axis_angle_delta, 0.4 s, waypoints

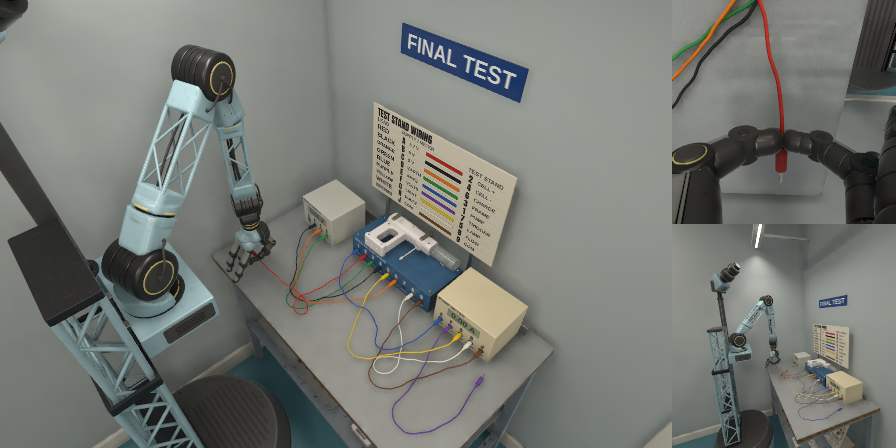R 437 146 95, 1 4 -100, -100 2 0, 0, tips 0 -13 158, 30 111 168, 0 8 161, -30 102 173. Camera -34 -911 1326, 45 56 -69, 76 -65 -4

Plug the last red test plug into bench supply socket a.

position: 0.0 0.0 7.4; rotation: 0.32 0.93 0.16 0.4; thumb: 0.0 0.7 -0.5; index: 0.0 -0.2 0.1; middle: 0.0 -1.2 -0.8; ring: 0.0 -0.6 0.4
